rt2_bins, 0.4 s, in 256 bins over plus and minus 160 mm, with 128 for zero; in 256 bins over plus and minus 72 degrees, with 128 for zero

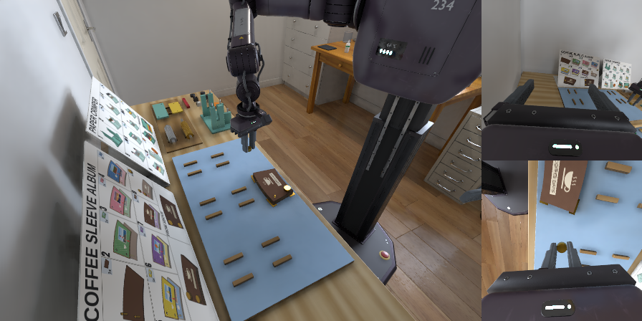R 382 -282 91, 0 0 -100, 100 -1 0, 20. L 402 294 271, 86 -51 -7, -49 -86 14, 110. Base. Camera 803 205 571, -47 -60 -64, -77 64 -3

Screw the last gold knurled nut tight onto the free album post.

0 148 196 131 128 128 172 228 128 128 128 128 128 128 0 128 128 128
